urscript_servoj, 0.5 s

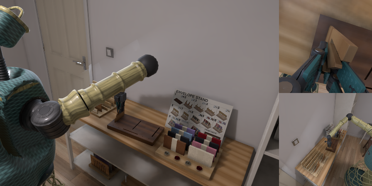R joints 112 29 46 99 -73 -57 -120, 756 -140 885, -2 -2 -100, -5 -100 2, 6. Torso joints 684. Base. Camera -430 -869 1744, 80 39 -45, 45 -89 3
servoj([1.9462, 0.5144, 0.7984, 1.7269, -1.2696, -0.9982, -2.1011])
rq_move(242)
set_torso([0.684])
set_base([0.000, 0.000, 0.0000])

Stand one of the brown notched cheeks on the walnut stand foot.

servoj([1.9467, 0.5124, 0.7899, 1.7378, -1.2885, -0.9800, -2.0826])
rq_move(255)
set_base([0.000, 0.000, -0.0001])
